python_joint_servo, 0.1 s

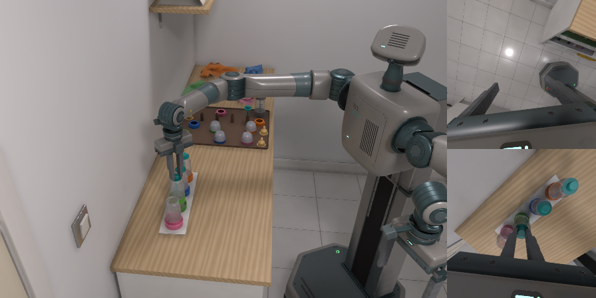R joints 90 22 -84 60 -93 95 -68, 772 -194 173, 0 0 -100, -97 -26 0, 22. L joints 10 104 1 115 108 -94 24, 406 547 292, 0 0 -100, 0 -100 0, 128. Torso joints 740. Base. Camera 1032 979 1111, -29 -77 -57, -94 35 1
right.servo_j([1.568, 0.391, -1.469, 1.039, -1.625, 1.649, -1.187])
right.gripper.move(0.022)
left.servo_j([0.181, 1.820, 0.018, 2.000, 1.880, -1.647, 0.421])
left.gripper.move(0.128)
torso.move(0.740)
base.move(0.000, 0.000, 0.000)

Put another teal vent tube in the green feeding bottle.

right.servo_j([1.532, 0.396, -1.477, 1.047, -1.642, 1.613, -1.185])
right.gripper.move(0.019)
left.servo_j([0.183, 1.820, 0.016, 2.001, 1.879, -1.648, 0.421])
